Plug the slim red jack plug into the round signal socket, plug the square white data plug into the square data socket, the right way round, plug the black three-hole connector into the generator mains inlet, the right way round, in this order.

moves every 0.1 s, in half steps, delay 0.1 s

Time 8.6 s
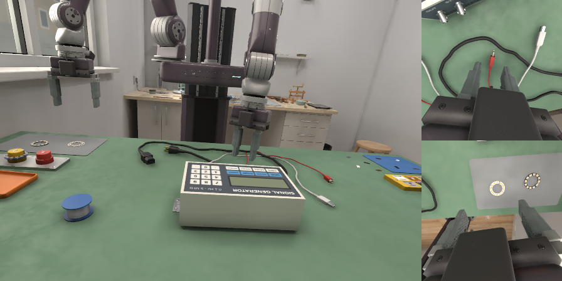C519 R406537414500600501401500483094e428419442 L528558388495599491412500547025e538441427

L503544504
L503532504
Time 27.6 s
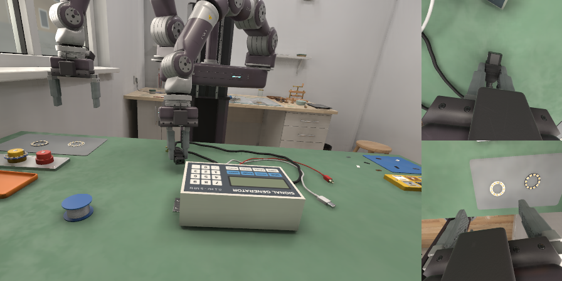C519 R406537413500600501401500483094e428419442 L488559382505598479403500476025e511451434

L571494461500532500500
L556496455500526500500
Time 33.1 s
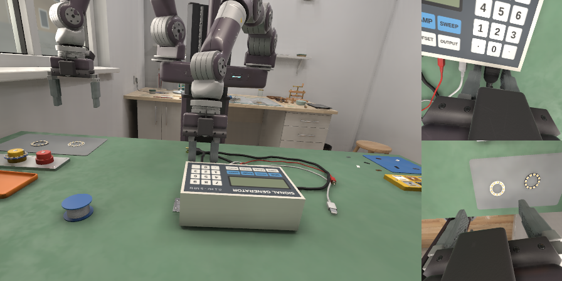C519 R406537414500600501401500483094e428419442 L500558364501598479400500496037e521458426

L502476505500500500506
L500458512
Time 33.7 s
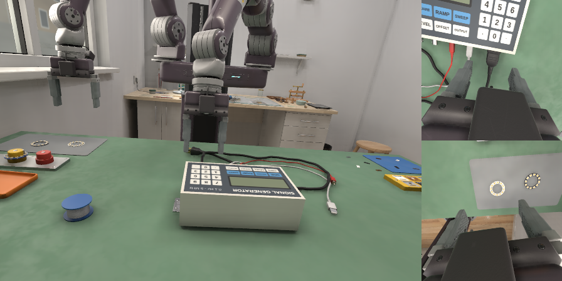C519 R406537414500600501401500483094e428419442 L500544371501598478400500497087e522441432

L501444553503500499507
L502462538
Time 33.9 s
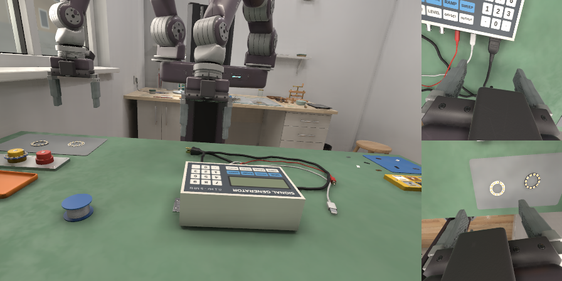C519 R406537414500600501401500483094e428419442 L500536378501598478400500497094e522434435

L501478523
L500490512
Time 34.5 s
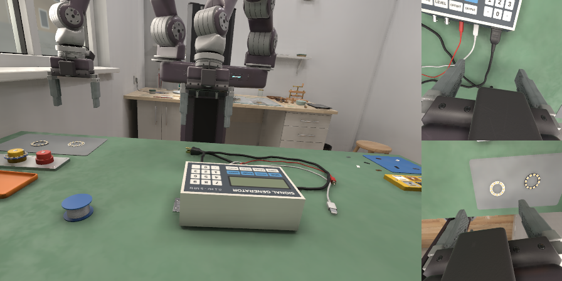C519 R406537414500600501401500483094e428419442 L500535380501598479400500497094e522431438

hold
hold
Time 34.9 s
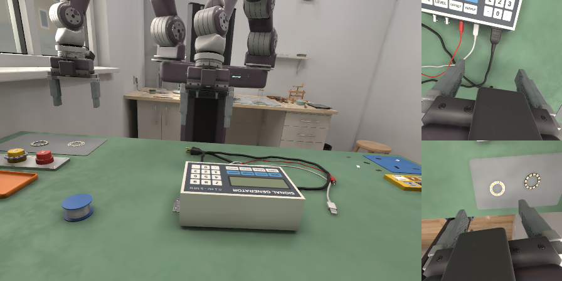C519 R406537414500600501401500483094e428419442 L500535379501598479400500497094e522431437

hold
hold
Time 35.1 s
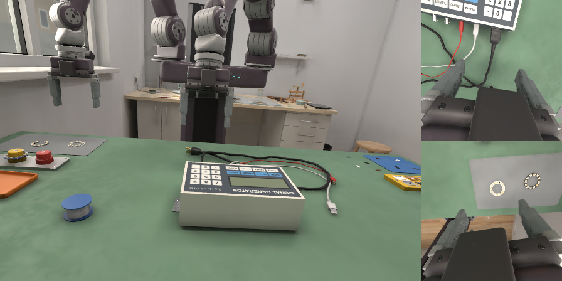C519 R406537414500600501401500483094e428419442 L500535380501598479400500497094e522431437

done
